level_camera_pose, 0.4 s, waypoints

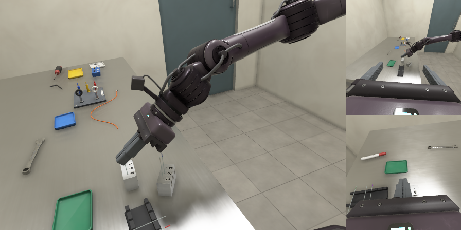R -137 310 383, -74 62 -26, -33 0 95, 0. L 81 75 8, -46 24 86, 89 11 44, 110. Camera 397, -5 49 87, 100 9 0
R466577346426562474467500595000 L520519252454524586589511544110

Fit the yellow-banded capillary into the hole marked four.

R466577346426562474468500595007
